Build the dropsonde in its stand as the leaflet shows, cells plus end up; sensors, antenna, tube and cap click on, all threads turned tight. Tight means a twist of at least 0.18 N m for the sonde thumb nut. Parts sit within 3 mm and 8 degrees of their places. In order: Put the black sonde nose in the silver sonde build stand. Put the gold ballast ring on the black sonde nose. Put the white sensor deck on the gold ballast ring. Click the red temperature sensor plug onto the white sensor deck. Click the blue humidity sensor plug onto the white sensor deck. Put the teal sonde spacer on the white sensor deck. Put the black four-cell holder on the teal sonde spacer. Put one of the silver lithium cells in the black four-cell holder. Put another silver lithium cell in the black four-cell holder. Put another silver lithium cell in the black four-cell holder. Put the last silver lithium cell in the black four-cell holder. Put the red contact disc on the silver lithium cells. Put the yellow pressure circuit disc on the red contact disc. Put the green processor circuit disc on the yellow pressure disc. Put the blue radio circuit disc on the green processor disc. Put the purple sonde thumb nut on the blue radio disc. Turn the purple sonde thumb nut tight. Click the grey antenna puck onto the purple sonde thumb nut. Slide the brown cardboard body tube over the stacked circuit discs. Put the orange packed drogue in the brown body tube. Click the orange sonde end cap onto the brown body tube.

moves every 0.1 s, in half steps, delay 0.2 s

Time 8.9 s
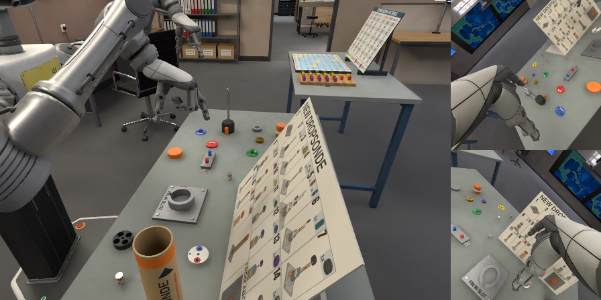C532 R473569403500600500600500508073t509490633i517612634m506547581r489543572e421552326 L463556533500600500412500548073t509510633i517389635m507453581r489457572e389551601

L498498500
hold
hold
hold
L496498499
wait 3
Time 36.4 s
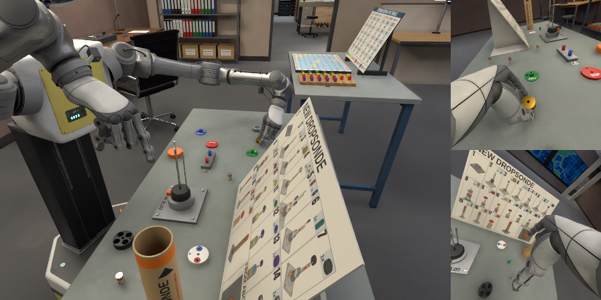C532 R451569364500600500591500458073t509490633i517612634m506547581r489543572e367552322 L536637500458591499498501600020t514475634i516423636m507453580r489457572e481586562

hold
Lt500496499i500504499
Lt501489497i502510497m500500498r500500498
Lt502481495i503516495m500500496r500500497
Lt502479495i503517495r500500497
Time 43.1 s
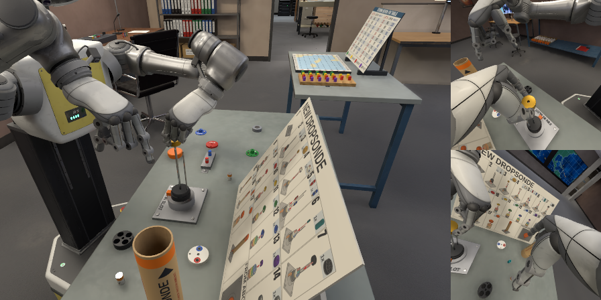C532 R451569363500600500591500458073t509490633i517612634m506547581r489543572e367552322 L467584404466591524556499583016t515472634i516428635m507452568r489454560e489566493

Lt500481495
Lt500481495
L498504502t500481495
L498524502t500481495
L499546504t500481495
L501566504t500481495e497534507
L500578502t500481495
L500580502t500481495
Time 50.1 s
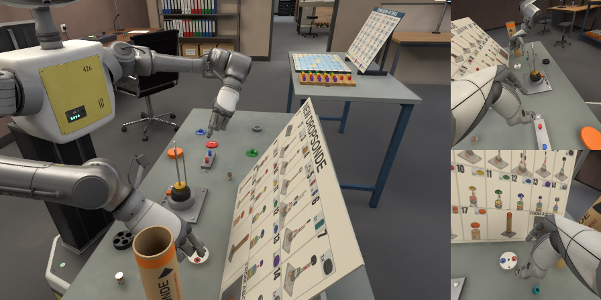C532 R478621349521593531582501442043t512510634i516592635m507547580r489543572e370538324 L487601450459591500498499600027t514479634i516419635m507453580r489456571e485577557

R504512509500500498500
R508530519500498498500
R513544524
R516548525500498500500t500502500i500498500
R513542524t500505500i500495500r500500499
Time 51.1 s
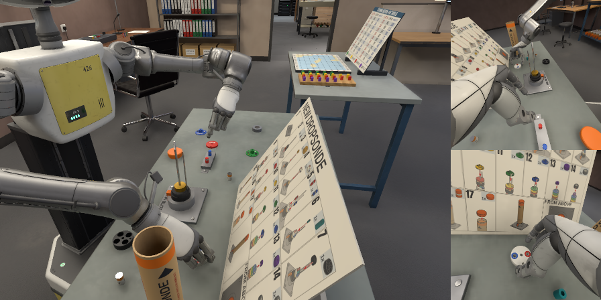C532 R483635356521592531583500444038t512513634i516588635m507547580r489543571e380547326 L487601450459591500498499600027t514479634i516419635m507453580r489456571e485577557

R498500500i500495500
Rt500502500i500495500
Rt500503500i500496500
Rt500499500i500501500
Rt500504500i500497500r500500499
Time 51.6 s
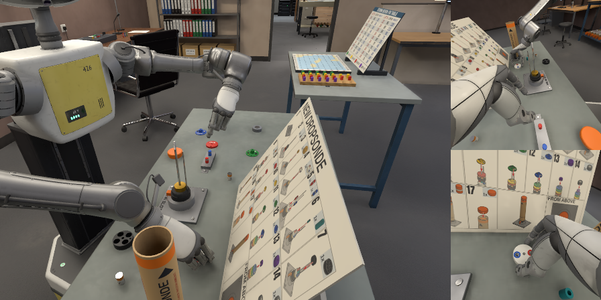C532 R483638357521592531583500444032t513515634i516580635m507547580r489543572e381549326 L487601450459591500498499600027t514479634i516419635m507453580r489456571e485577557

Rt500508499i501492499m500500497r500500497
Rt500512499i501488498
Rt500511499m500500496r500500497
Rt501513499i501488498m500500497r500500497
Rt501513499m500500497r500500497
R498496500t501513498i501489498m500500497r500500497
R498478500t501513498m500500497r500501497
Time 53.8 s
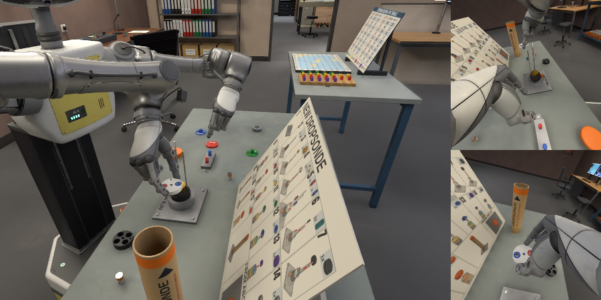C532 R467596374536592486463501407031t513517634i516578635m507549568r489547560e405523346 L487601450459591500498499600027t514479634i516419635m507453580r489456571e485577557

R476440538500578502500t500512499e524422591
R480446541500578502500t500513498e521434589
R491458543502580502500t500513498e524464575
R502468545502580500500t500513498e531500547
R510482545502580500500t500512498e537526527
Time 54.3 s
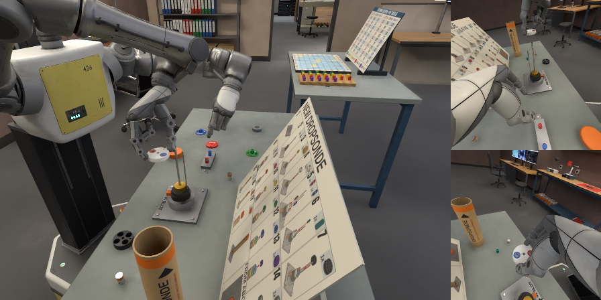C532 R459579384517592465410500455031t513516634i516578635m507549568r489547560e412501370 L487601450459591500498499600027t514479634i516419635m507453580r489456571e485576557

R516492546502578500500t500512498
R521498551502578500500t500512499
R523504550502574500500t500512499
R521508542500564500500t500512499
R517512533500552500500t500513498
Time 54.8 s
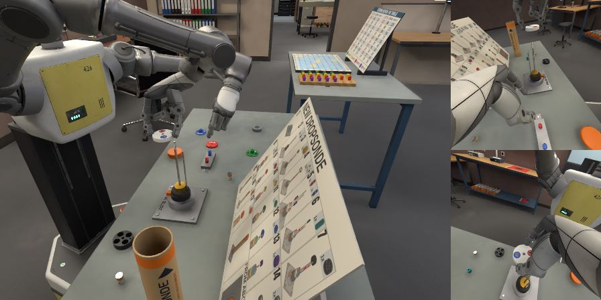C532 R462575397490592463404500527031t513516634i516578635m507549568r489547560e420505378 L487601450459591500498499600027t514479634i516419635m507453580r489456571e485577557

R511522520502534498500t500513498
R504532509502518498500t500513498
R499522504t500512499
R498508500502502500500t500512499
Rt500512499
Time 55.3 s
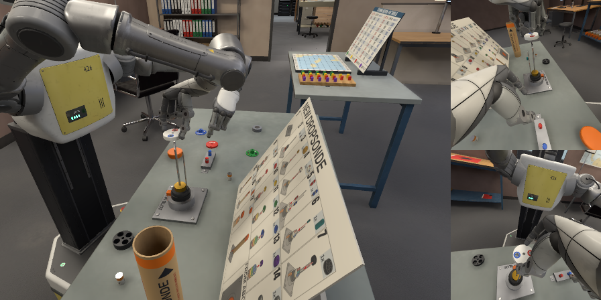C532 R466580405476592470422500563031t513517634i516578635m507549568r489547560e424512377 L487601450459591500498499600027t514479634i516419635m507453580r489456571e485577557

Rt500513498
Rt500513498
Rt500513498
Rt500512498
R496498499t500512498
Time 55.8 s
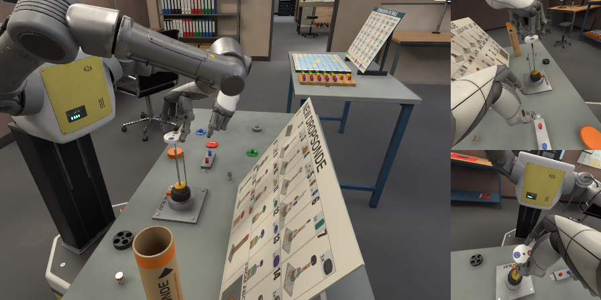C532 R466581405476592471423500564031t513517634i516578635m507549568r489547560e424513377 L487601450459591500498499600027t514479634i516419635m507453580r489456571e485577557

Rt500512499
Rt500512499
R498498498t500512499
Rt500513498
R498502498t500513498
R497506497502498500500t499513498
R497508495503498497500t499512499i502488498
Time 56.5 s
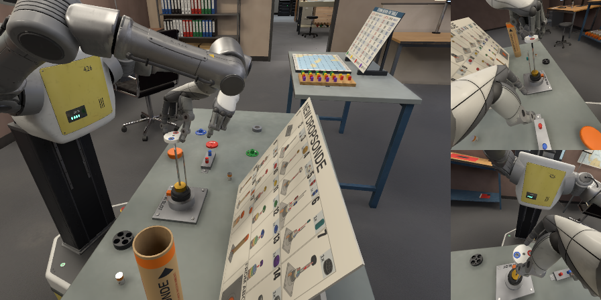C532 R466581405476593471423500564031t513516634i516578635m507549568r489547560e424513377 L487601450459591500498499600027t514479634i516419635m507453580r489456571e485577557

R495508497t499512499
R496508499t499512499
R496506499t499513498
R498506498t499513498
R498508498t499513498
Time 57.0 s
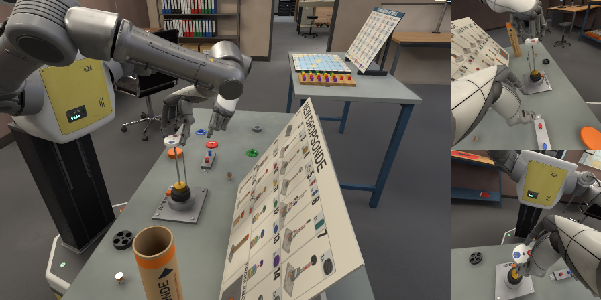C532 R466583405477593472422500563031t513516634i517578635m507549568r489547560e424514376 L487601450459591500498499600027t514479634i516419635m507453580r489456571e485577557

R496510499t499512498
R496510499t499512498
R498510500t499512498
R498510500t500512499
R498510498t500512499
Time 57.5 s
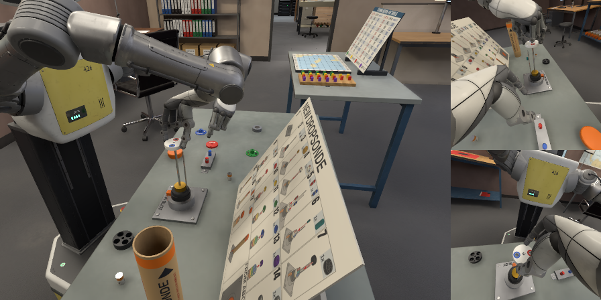C532 R466586405477593472422500563031t513517634i517578636m507549568r489547560e425515375 L487601450459591500498499600027t514479634i516419635m507453580r489456571e485577557

R496510499t500512499
R496508499t500512498
R496506499t500512498
R498504498t500512498
R498504498t500512499
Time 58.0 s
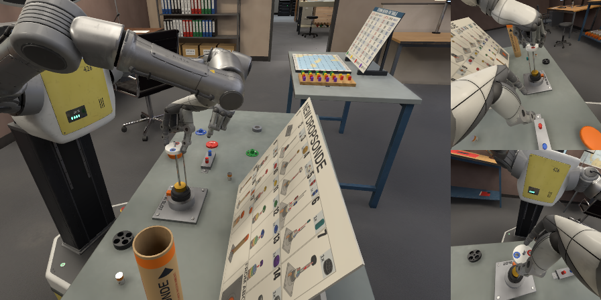C532 R466589405477593472423500563031t513516634i517578636m507549568r489547560e425517375 L487601450459591500498499600027t514479634i516419635m507453580r489456571e485577557

R496504499t500512499
R496504501t500512499
R498504500t500512499
R498504498t500512498
Rt500512498
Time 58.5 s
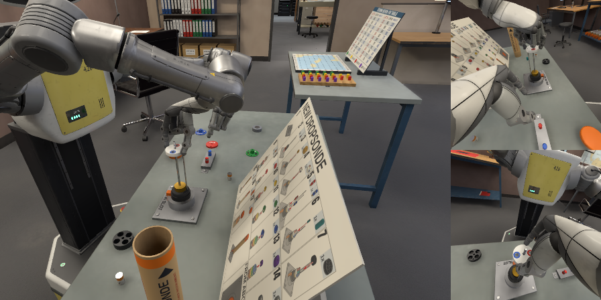C532 R466590405477593472422500563031t513516634i517578636m507549568r489547560e426517375 L487601450459591500498499600027t514479634i516419635m507453580r489456571e485577557

R496500499t500513498
Rt500512499
Rt500512499
Rt500512499
R498508498t500513498
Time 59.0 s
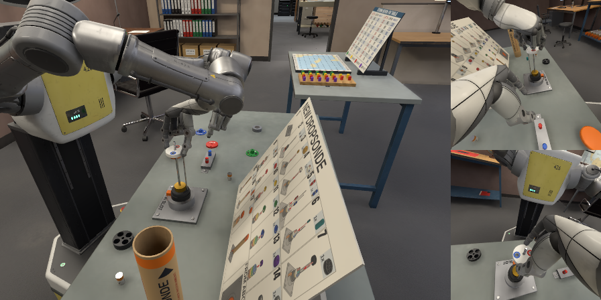C532 R466591405477593472422500563031t513516634i517578636m507549568r489547560e426518375 L487601450459591500498499600027t514479634i516419635m507453580r489456571e485577557

R498526498t500513498
R498546498t500512498
R498564498t500512499
R498576498t500512499
R498574498t500512499
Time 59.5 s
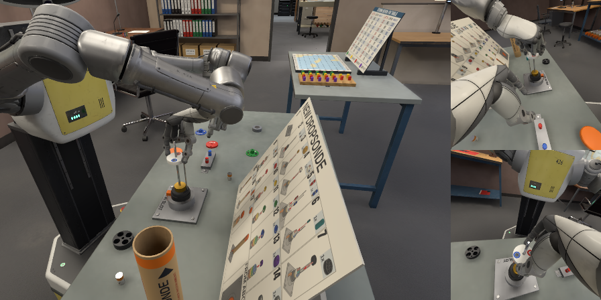C532 R466599405477593472422500563031t513517634i517578636m507549568r489547560e427521375 L487601450459591500498499600027t514479634i516419635m507453580r489456571e485577557

R498564500500500500500t501512498
R498546500t501512498
R496530499t500507499i500493499
R496522499t500501500i500499500
R498516498t500499500i500501500
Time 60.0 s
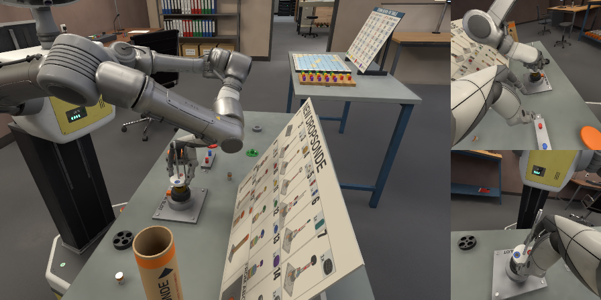C532 R466616405476593472423499563031t513517634i517578636m507549568r489547560e431532374 L487601450459591500498499600027t514479634i516419635m507453580r489456571e485577557

hold
Rt500499500i500501500
Rt500499500
Rt499496500i500504500
Rt499494500i500509500m500499505r500498505
Rt500497500m500498508r500497507
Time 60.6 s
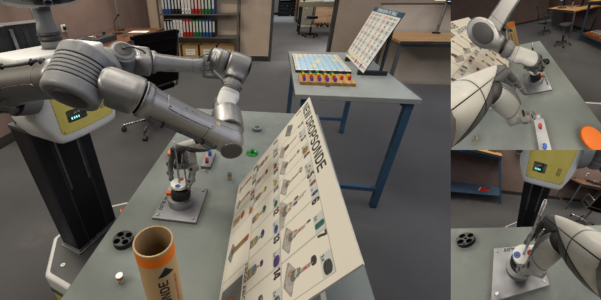C532 R466619404476593472423499563034t513515634i517581636m507549568r489547560e432535374 L487601450459591500498499600027t514479634i516419635m507453580r489456571e485577557

Rm500498508r500497507
R501494506t500502500m500500506r500499505 Lt501497500i500503500
R512482520m500500504r500500504 Lt501495500i500505500
R515472530m500500503 Lt501495500i500505500
R503470534 Lt501496500i500505500
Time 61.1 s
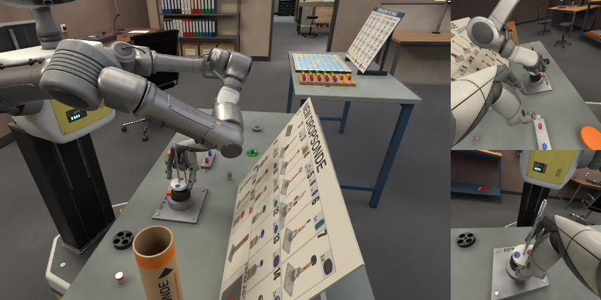C532 R466618405476593472423499563041t512511634i517589636m507547577r489543568e432535375 L487601450459591500498499600026t514479634i516420635m507453580r489456571e485577557

R481476533e501478514 Lt500499500i500502500
R455484526 Lt501494499i501507499m500500499
R433488521 Lt500498500i500502500m499500500
R419490522 Lt500496499i500505499
R410490518 Lt500502500i499499500m500500501
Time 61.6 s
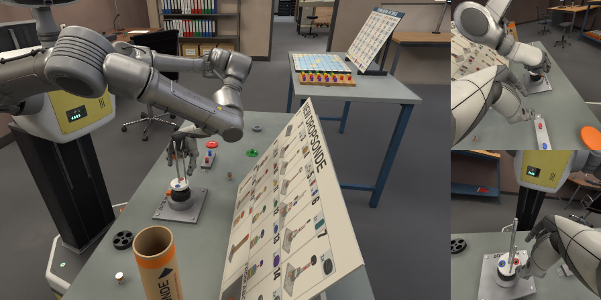C532 R464612413477593472422500563040t512512634i517589636m507547580r489544571e432529378 L487601450459591500498499600017t515473634i517426635m507453580r489456571e485576557

R401486505 Lt500501500
R404484482
R418482452
R438480423e442476439
R458480403e440482441
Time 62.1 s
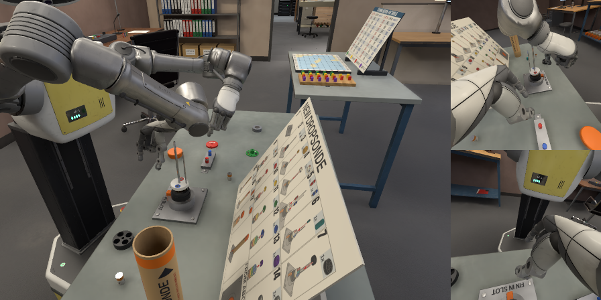C532 R441609415477593471422500563040t512512634i517589636m507547580r489544571e422519367 L487601450459591500498499600015t515471634i516428635m507453580r489456571e485577557

R470482392e438490442
R475482387e437504438
R478480388e437518436
R481482392
R482486406
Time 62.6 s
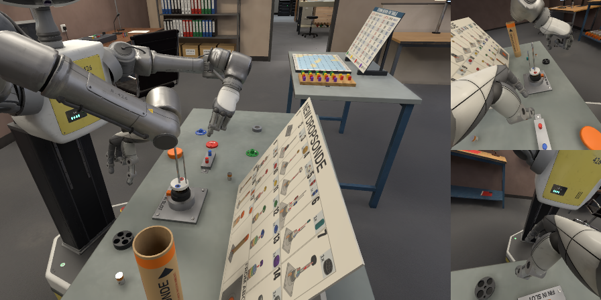C532 R430604390477593473423500563040t512512634i517589636m507547580r489544571e404514350 L487601450459591500498499600015t515471634i516427635m507453580r489456571e485577557

R485488430
R490492455 L498502502500504500500
R495496478 L502512502500514498500
L506524501498526498500
L511536502497538497500
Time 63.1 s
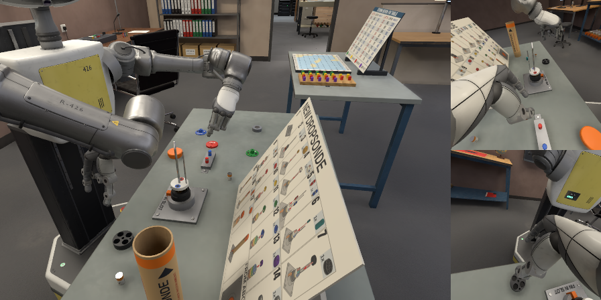C532 R426601369477593473423499563040t512512634i517589636m507547580r489544571e391516341 L487601450459591500499499600015t515471634i516427635m507453580r489456571e485577557

L511546502497546497500
L511546502495548497500
L509538502495542497500
L507528503497532497500
L504518501500520498500
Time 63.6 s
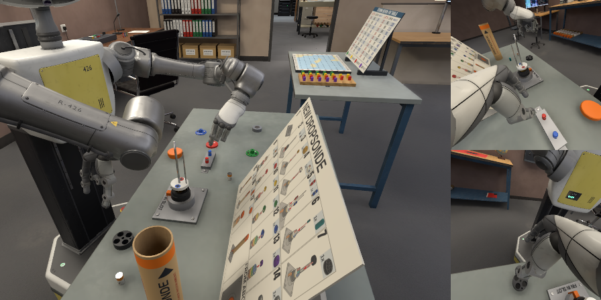C532 R426601368476593472423499563040t512512634i517589636m507547580r489544571e391516341 L490612451463592511534502594015t515471634i516427635m507453580r489456571e487583547

hold
hold
L498498500500500498500
hold
hold
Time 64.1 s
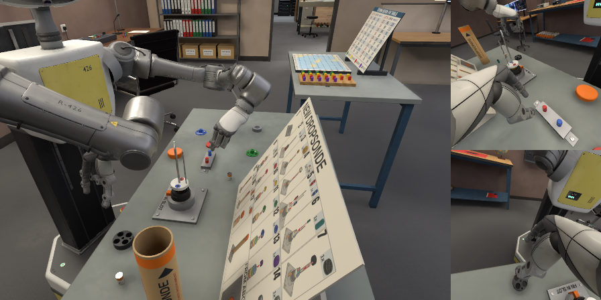C532 R426601368476593472423499563040t512512634i517589636m507547580r489544571e391516341 L491617451466593516549503587015t515471634i516427635m507453580r489456571e488585541

hold
R500498502
hold
R498498502
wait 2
L489512506
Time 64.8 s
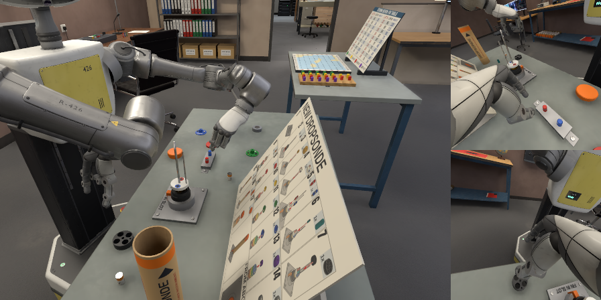C532 R426601368476593472423499563040t512512634i517589636m507547580r489544571e392516341 L492617451467593516549503587015t515471634i516427635m507453580r489456571e488585541

L478528511e493514514
L470542515e490518519
L469548517500500502500i500501500
L474544514i500501500
L482536510t500495499i501504499m500500499
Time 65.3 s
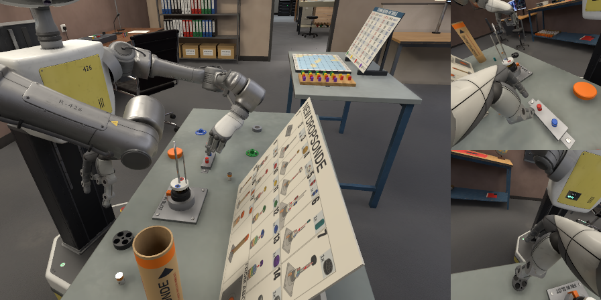C532 R426601368476593472423499563040t512512634i517589636m507547580r489544571e392516341 L487624453467593516549503587015t515471634i516427635m507453580r489456571e486587545

L483532508t500500501i500501500m500499500
L487526505t501497501i500503501
L493516504t500497501m500500501
Lt501495500i500504500
Lt501494500i500507500
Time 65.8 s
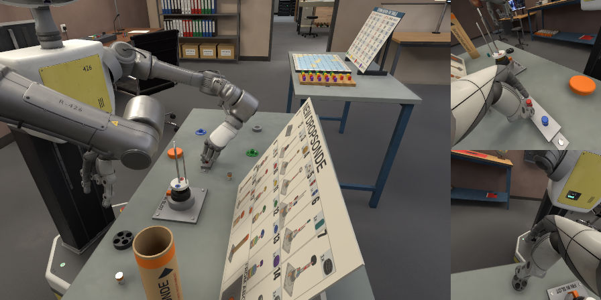C532 R426601368476593472423499563040t512512634i517589636m507547580r489544571e392516341 L483633455466593516549503587012t515469635i517430636m507453580r489456571e483593548

Lt501495500
Lt501495500i501506500
Lt500499499
Lt501493498i502509497m500500499
Lt501486495i502515494m500500496r500500497
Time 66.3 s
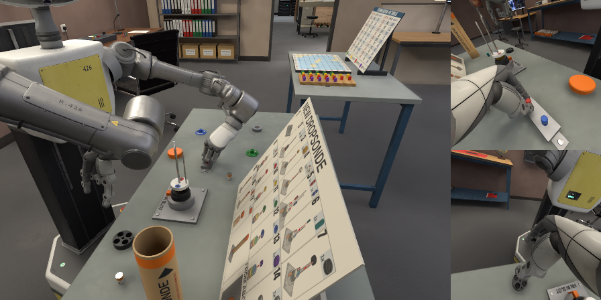C532 R426601368476593472423499563040t512512634i517589636m507547580r489544571e392516341 L483633456466593516549503587002t516463635i517436636m507453581r489456571e483593549

Lt502482494i503517493
Lt502482494m500500496r500500497
L498496500t502479492i503519492m500500497r500500497
L498480500t503476491i503522490m500500497r500500497
L498462500t503476491i504523490m500500497r500500497
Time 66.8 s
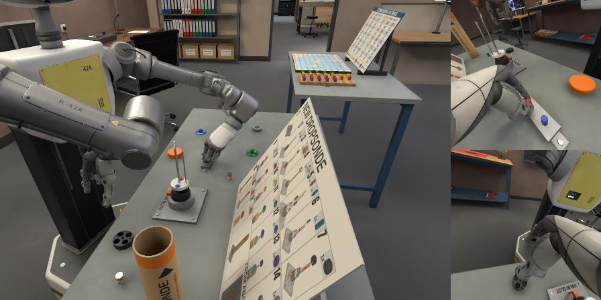C532 R426601368476593472423499563040t512512634i517589636m507547580r489544571e392516341 L483633456466593516549503587000t516462634i518439636m507453576r489456567e483593549

L499448494500492500500t503476491m500500497r500499497
L501440485500482500500t503476490m500500497r500499497
L504438471500466500500t503476490m500500497r500499497
L505442456500450500500t503476490m500500497r500499498
L505440446500436500500t502477491m500499497
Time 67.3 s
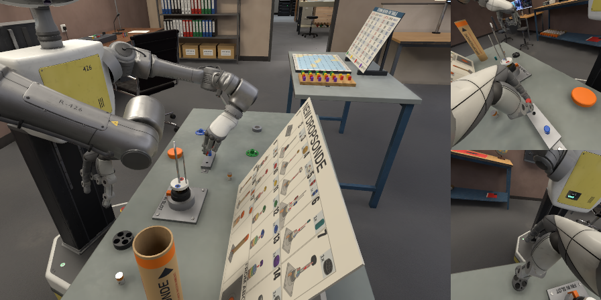C532 R426601368476593472423499563040t512512634i517589636m507547580r489544571e392516341 L483621453465593513541502591000t517462634i517439635m507453571r489455562e484589549

L506434441500430498500t502477491r500499499
L507432439498428498500t503476491
L504434436498426498500t503476491
L503434436498426498500t503476491
L497440437498426500500t503476491
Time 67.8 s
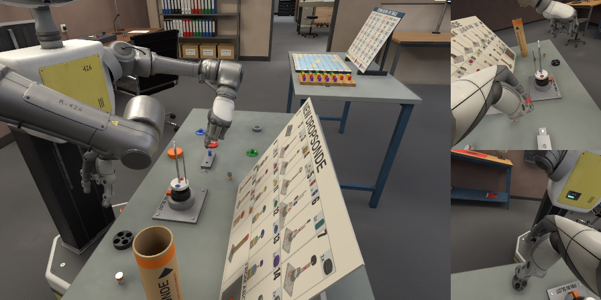C532 R426601368476593472423499563040t512512634i517589636m507547580r489544571e392516341 L485605437464593491481502598000t517462634i517439635m507452568r489454560e486581551

L483456440498426500500t503476491
L466478446500426498500t503476491
L445504455500428498500t503476491
L430524462500430498500t503476491
L434538467500442498500t503476491
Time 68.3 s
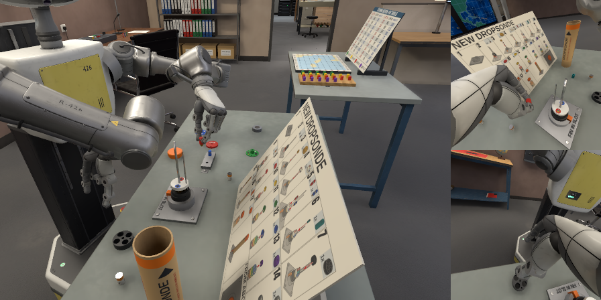C532 R426601368476593472423499563040t512512634i517589636m507547580r489544571e392516341 L482594420477593470423502564000t517462634i517439635m507452568r489454560e490579536

L445544471500456498500t503476491
L462548476500472498500t503476491
L475550479502484498500t503476491
L486548483t503476490
L493540485t503476490
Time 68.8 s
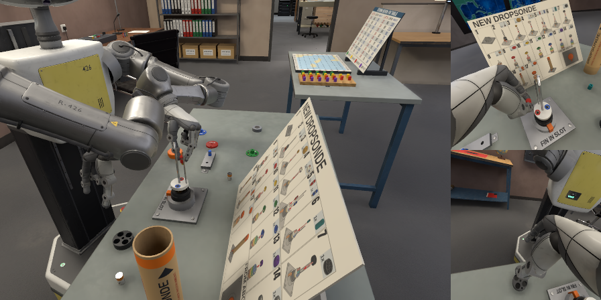C532 R426601368476593472423499563040t512512634i517589636m507547580r489544571e392516341 L469605412492592463404503527000t517462634i517439635m507452568r489454560e487590512

L497524495t503476491e498508500
L498506500t503477491
Lt503477491
Lt503476491
Lt503476491
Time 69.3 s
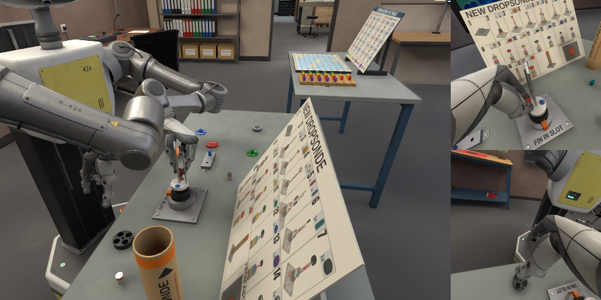C532 R426601368476593472423499563040t512512634i517589636m507547580r489544571e392516341 L467612409493593463403503525000t517461634i517439636m507452568r489454560e485594508

Lt503476491
Lt503476491
Lt503476491
Lt503476490
Lt503476490
Lt503476490
Lt503477491
L498500502t503477491
L500504502498500502500t503477491
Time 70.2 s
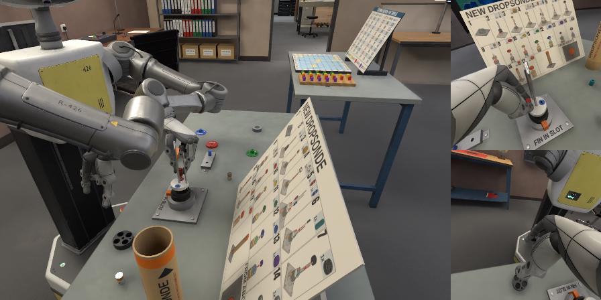C532 R426601368476593472423499563040t512512634i517589636m507547580r489544571e392516341 L467612409493593463403503525000t517461634i517438636m507452568r489454560e485594508

L500506502t503477491
L499504504t503477491
L498502502t503477491
L498504502t503477491
L498504502t503477491
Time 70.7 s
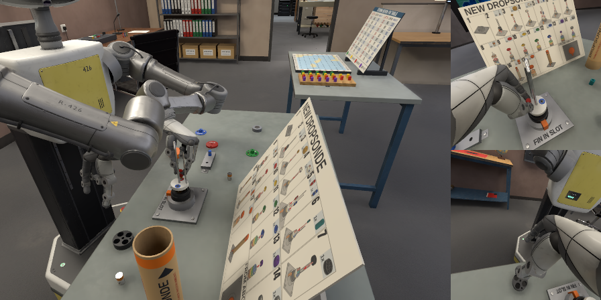C532 R426601368476593472423499563040t512512634i517589636m507547580r489544571e392516341 L468613409492593463403502525000t517461634i517439636m507452568r489454560e485595509

L498504502t503477491
L498504502t503477491
L498504502t503477491
L498504502t503477491
Lt503477491
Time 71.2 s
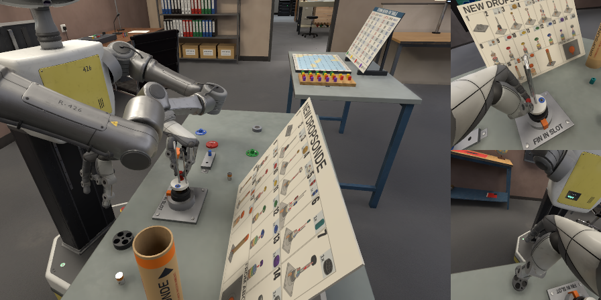C532 R426601368476593472423499563040t512512634i517589636m507547580r489544571e392516341 L467615409492593463403502525000t517461634i517439636m507452568r489454560e485596509

Lt503477491
Lt503477491
Lt503477491
Lt504471487i506529486
Lt504469486i506530485
L500500502t504469486
L500506502t504469486
L498510502t504469486
L498514502t504469486
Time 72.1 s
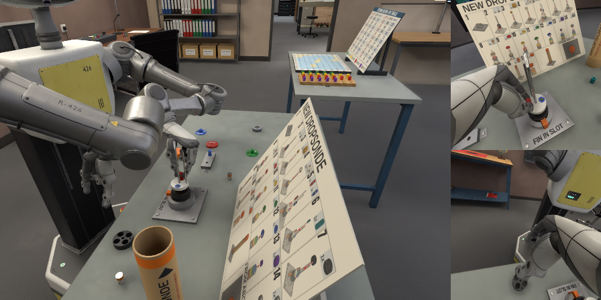C532 R426601368476593472423499563040t512512634i517589636m507547580r489544571e392516341 L468616409492592463403502525000t517461634i517439635m507452568r489454560e485597510

L498518500t504469486
L498522502t504470486i506531484
L498522500t504470486
L500522500t503470486
Lt504470486
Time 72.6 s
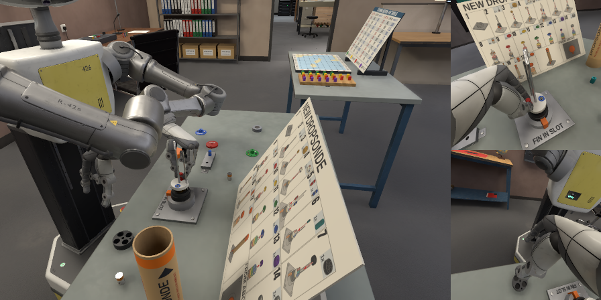C532 R426601368477593472423500563040t512512634i517589636m507547580r489544571e392516341 L467617409493592462403503525000t517461634i518439635m507452568r489454560e484598510

Lt503470486
Lt503470486
Rt500501500i499497500 L498516500t503470486
Rt501505500i500494500 L498510500t503470487
Rt501508500i500491500 L498502500t501484495i502516494
